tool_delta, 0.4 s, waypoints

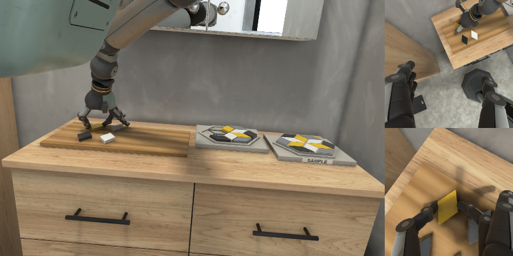R -307 281 888, -25 88 40, 83 -2 56, 36, tips 0 -30 145, 23 98 133, 0 23 146, -23 98 133. L -486 -18 625, 13 90 41, 86 11 -50, 126, tips 0 76 145, 23 -74 147, 0 -74 147, -23 -74 147. Base. Camera 315, 2 29 96, 100 -7 0

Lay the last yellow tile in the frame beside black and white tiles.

R502513478497500503484t500507499i500492507m500491498r500492506 L500500500 B500500500
